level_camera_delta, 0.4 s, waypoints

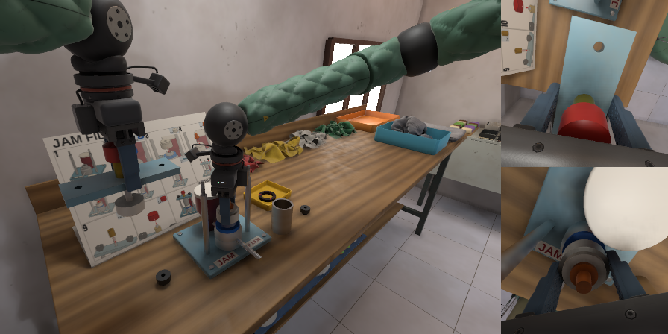R -46 341 489, 0 100 0, 11 0 99, 53. L -196 180 356, 0 100 0, 66 0 -75, 58. Base. Camera 443, 1 42 91, 100 -2 0

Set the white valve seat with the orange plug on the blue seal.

R500503499500500500490 L500499500500500500490 B500500500
